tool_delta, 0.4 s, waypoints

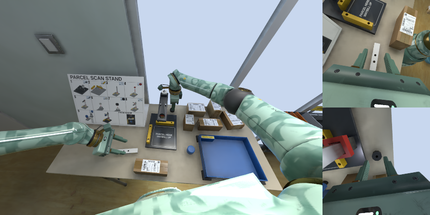R 77 531 469, 1 100 0, 4 0 100, 41. L -184 521 194, 64 77 4, 6 0 -100, 49. Base. Head -12 49. Camera 592, 0 76 65, 100 0 0

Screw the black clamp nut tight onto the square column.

R498502549502501496500 L498500503501500499500 B500500500
